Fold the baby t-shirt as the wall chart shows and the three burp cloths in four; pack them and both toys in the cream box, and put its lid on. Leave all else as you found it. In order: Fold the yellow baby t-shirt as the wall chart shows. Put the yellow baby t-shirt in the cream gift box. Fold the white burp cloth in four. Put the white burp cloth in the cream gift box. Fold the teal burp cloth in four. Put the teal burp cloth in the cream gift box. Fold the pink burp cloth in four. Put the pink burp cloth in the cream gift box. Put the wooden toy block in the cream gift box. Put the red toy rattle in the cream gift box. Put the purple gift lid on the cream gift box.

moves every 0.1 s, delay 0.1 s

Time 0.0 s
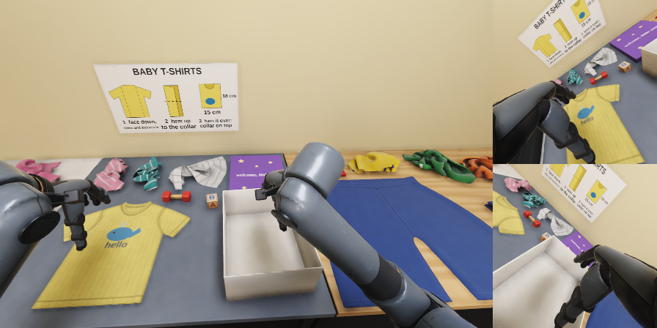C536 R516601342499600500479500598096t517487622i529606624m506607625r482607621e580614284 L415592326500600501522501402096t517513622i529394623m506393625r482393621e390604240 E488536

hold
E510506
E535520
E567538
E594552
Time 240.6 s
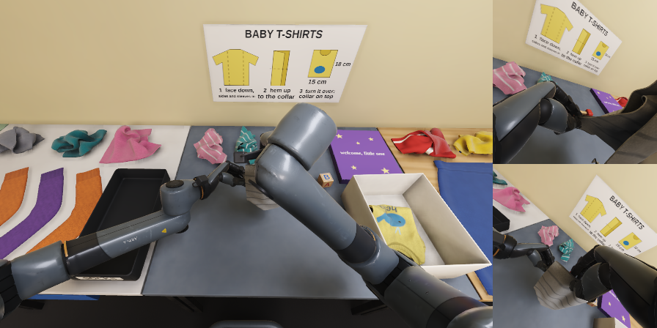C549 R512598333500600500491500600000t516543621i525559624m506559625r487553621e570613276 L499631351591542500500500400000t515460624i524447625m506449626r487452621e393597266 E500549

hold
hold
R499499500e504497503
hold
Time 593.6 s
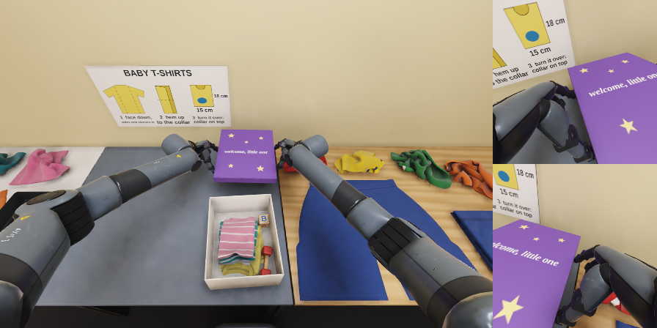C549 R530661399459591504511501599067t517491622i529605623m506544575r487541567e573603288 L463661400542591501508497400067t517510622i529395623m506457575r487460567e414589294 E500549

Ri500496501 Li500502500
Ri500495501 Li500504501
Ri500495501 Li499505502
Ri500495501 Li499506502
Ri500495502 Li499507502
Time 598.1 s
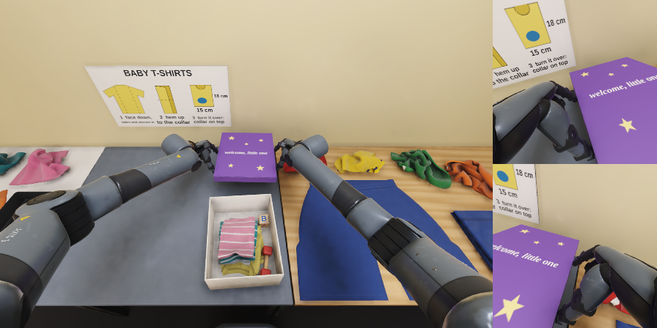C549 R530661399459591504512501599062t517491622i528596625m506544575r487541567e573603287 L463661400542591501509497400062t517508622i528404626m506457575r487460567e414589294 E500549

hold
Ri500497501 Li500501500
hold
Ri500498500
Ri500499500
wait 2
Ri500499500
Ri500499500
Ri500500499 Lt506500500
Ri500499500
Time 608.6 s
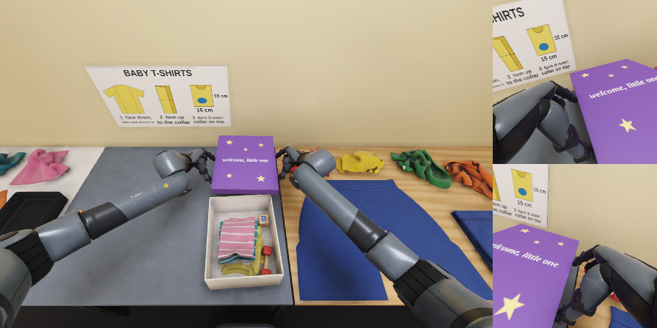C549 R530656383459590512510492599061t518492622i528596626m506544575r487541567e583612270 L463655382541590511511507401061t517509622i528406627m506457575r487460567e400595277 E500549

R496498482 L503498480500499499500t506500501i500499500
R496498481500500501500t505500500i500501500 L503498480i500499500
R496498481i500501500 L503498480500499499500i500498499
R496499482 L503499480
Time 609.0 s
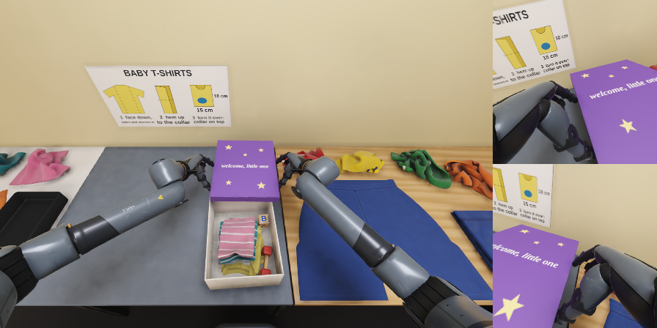C549 R530655375458590512509491599061t518492623i528595626m506544575r487541567e585614263 L462655374541590511511507401062t517509622i528406627m506457575r487460567e396597271 E500549

R496499482500500501500 L503499479500499499500i500497499
R496499481t505500500 L503498479t506500500
R497499481500500501500 L503498480500498499500
R496499481 L503498480
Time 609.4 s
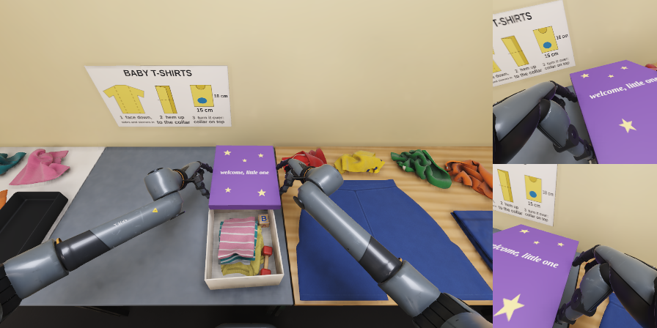C549 R530655367458590512509491599061t518492622i528596626m506544575r487541567e587615257 L462654366541590511512507401062t517509622i528404626m506457575r487460567e393598264 E500549

R496499481500500500500 L503499480
R496499481500500500500i501505499 L503499480501499499500t506499500i500496499
R497500481500500501500i501509498 L502500479i501493499
R497500481500500501500i501508498 L502500479500498499500i501493498
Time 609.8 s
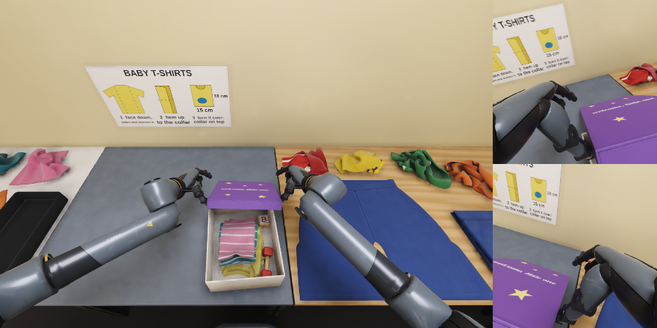C549 R529655360458590512507491599063t517492622i528599625m506544575r487541567e589616250 L462654357541590512512508401062t518507622i528400625m506457575r487460567e391599257 E500549

R496499480 L503499479i500496499
R496499480500500501500t506499500 L503499479
R496500481 L502500479
R497500481t507499500 L502500480500498500500
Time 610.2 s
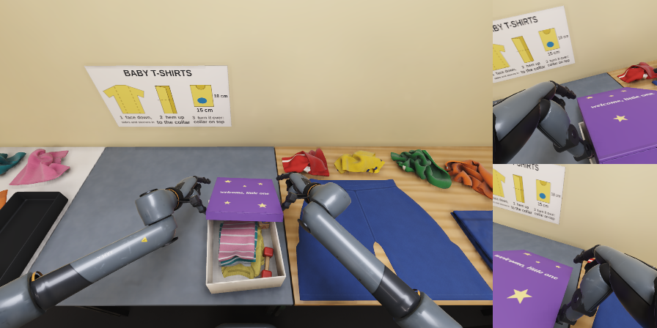C549 R529655352458590512506490599066t517492622i529605624m506544575r487541567e591616243 L462654349541590512513508401065t518507622i529394624m506457575r487460567e389599250 E500549

R497500481 L503500480
R497500481 L503500479
R496500481500500501500 L503500479
R496499481t508499500 L502500479500498499500
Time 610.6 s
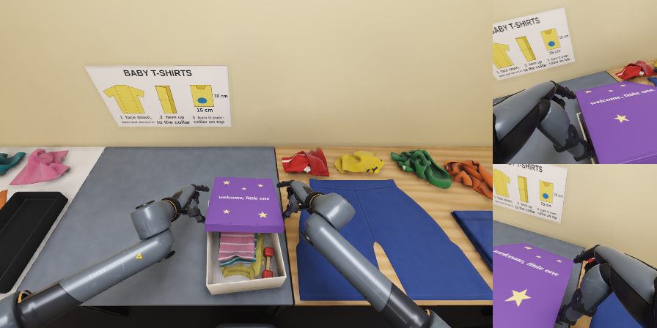C549 R529655344458590511506490599066t517492622i529605624m506544575r487541567e592616236 L462654341541590513514508401065t518507622i529395624m506457575r487460567e387599243 E500549

R496500481 L502501480
R496500481499500501500 L502501480
R496500481 L502500480
R497500481 L503500480500498499500
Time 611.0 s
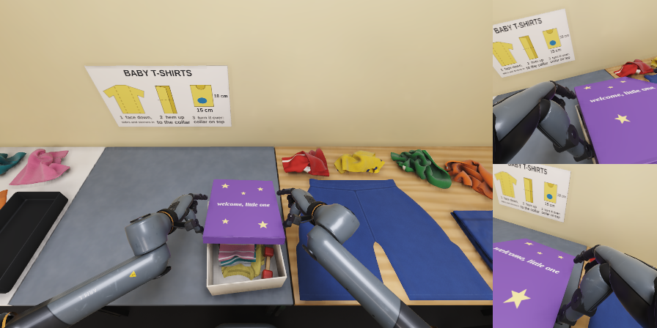C549 R529655336458590511504490599066t517492622i529605624m506544575r487541567e593615229 L462654332541590513514508401065t518507622i529395624m506457575r487460567e387599236 E500549

R497501480 L503501480
R497501480 L503500479
R496500481500500500500 L502500479
R496500481 L502501480500498499500
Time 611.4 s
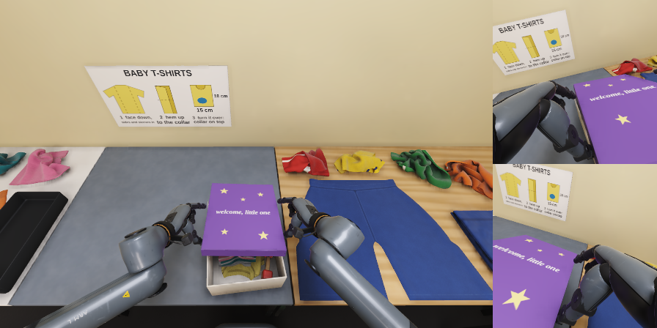C549 R529656328458590510504490599066t517492622i529605624m506544575r487541567e593614222 L462655324541590514515508401065t517507622i529395624m506457575r487460567e386598228 E500549

R497500481t508500500 L502501481
R497501482 L503500482
R497500485 L503501483
R497500488t508499500 L502501487500498499500
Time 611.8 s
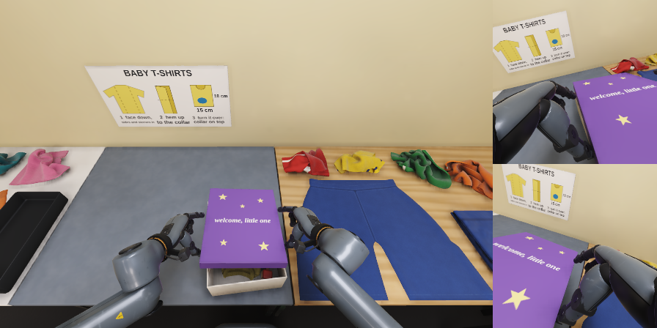C549 R528656321458590510503490599066t517492622i529605624m506544575r487541567e593612215 L462655316541590514516508402065t517507622i529395624m506457575r487460567e387596221 E500549

R497500491 L502500491
L503500495
hold
hold
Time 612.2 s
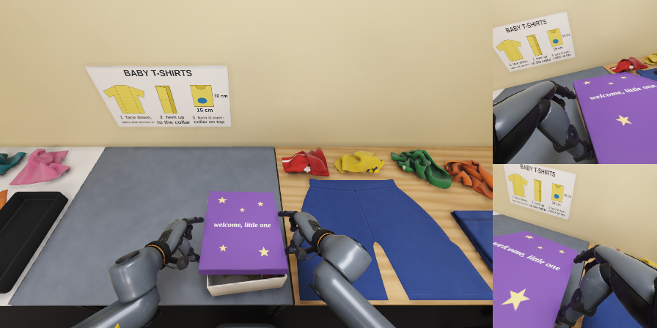C549 R528656318458590510503490599066t518491622i529605624m506544575r487541567e593611211 L462655313541590514516508402065t517507622i529395624m506457575r487460567e387595216 E500549

hold
R497499499500501501500
hold
Lt507500501
R497500500
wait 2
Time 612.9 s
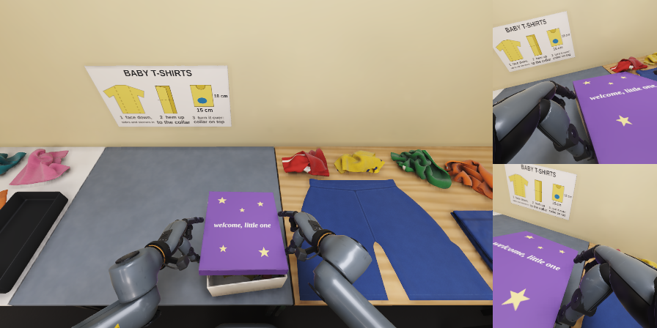C549 R528656318458590510503490599067t517491622i529605624m506544575r487541567e593610211 L462655313541590514516508402066t517508622i529395624m506457575r487460567e387595216 E500549

hold
Lt507500500
hold
Lt507501500
hold
hold
hold
Lt508500500
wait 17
Lt508500500
hold
hold
hold
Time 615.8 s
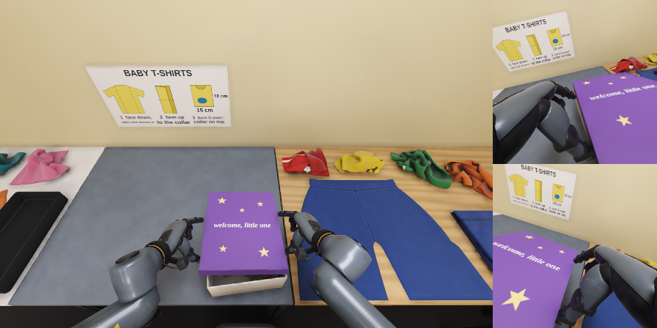C549 R528656318458590510503490599067t517491622i529605624m506544575r487541567e593610211 L462655313541590514516508402067t518509622i529395624m506457575r487460567e387595216 E500549

hold
Lt508501500
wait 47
L502501499
L502501498
R498500499499501501500t508500500 L503501498
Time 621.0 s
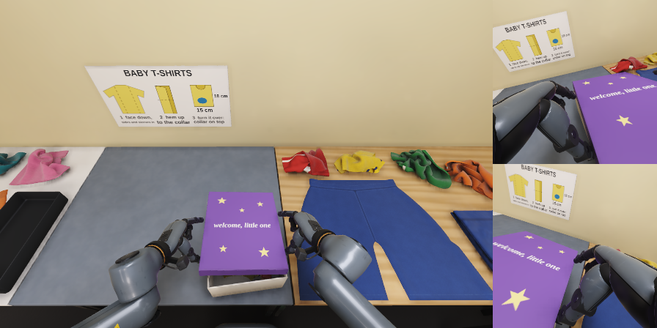C549 R528656318458590510503490599067t518491622i529605624m506544575r487541567e593610211 L462655313541590514516508402067t518509622i529395624m506457575r487460567e387595216 E500549

R498500499500500501500 L503502497500497499500t507500500
R497500500500500501500 L503503496
R497501500 L503503496499497500500
R498501500500500501500 L503502497t506501500
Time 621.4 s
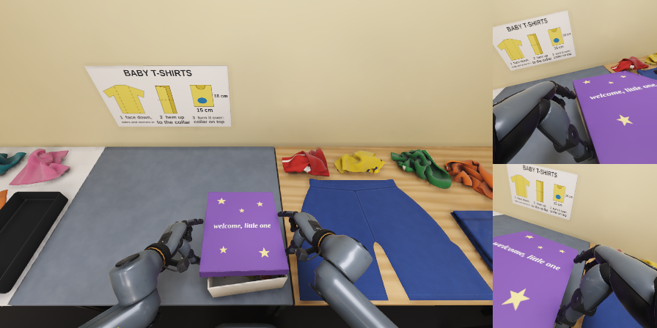C549 R528656318458590510501490599066t518492622i529605624m506544575r487541567e594610212 L462656312541590515517508402066t518508622i529395624m506457575r487460567e388596215 E500549

L503502497500497499500
R498501500t508499500 L503503496
R497501499499500501500 L503503496
L504502496500498499500
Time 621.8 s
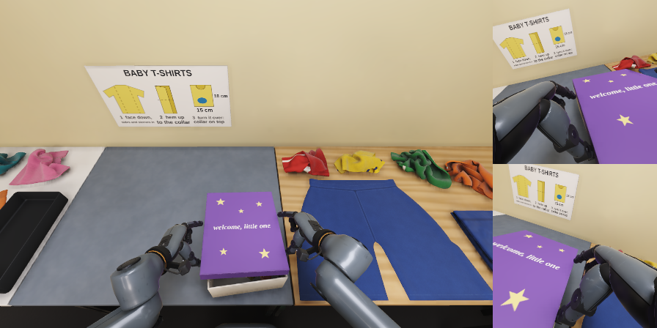C549 R529657318458590509500490599066t518492622i529605624m506544575r487541567e595610212 L462657310540590515519508402067t518509622i529395624m506457575r487460567e389596213 E500549

R497500499500500501500 L503502496500497499500
L503503496
R498501499500500501500 L503503497500497500500
Rt507500500 L503503496
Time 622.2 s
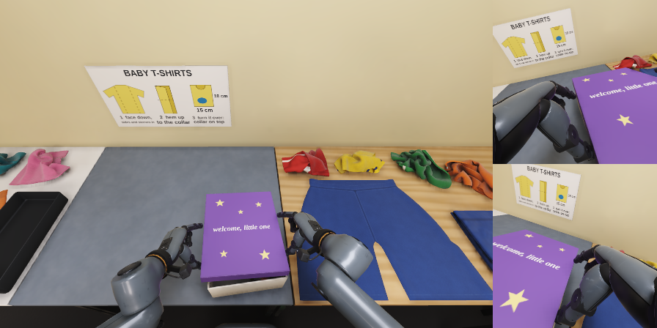C549 R528657318457590508498490599067t518491622i529605624m506544575r487541567e596609213 L462658309540590516521508402066t518509622i529395624m506457575r487460567e391597211 E500549

R497501500 L503502496t506500500
R497501500499500501500 L503502497500498499500
L503502497
R497500499 L503502498500498499500
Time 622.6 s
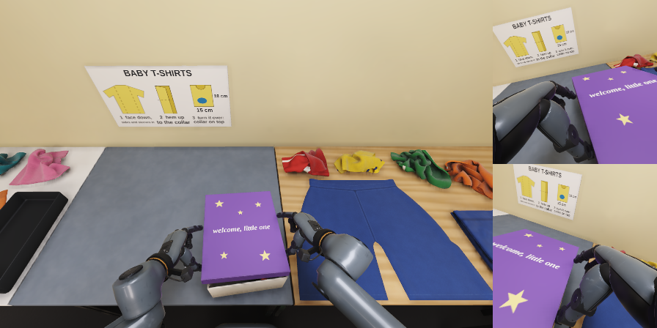C549 R528658318457590507496490599067t518491622i529605624m506544575r487541567e597609214 L462659308540590517522508403066t518508622i529395624m506457575r487460567e392598209 E500549

R497500499 L502501498
Rt506500500 Lt505501500
hold
hold
